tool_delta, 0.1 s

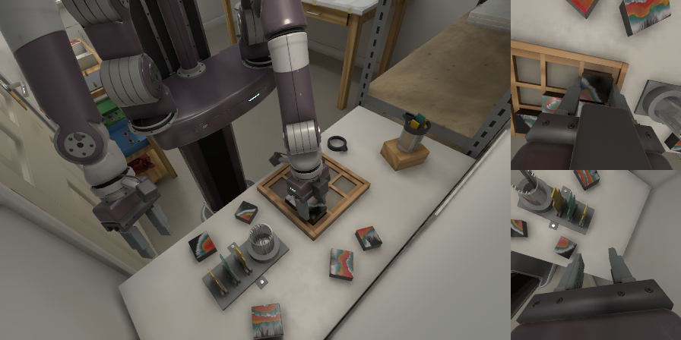R -249 436 201, 20 92 -34, -29 -28 -92, 46. L 80 565 333, 13 98 -14, -76 1 -65, 52. Base. Camera 611, -9 77 63, 99 12 0

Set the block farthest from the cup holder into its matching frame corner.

R500500500 L500500501501500500491
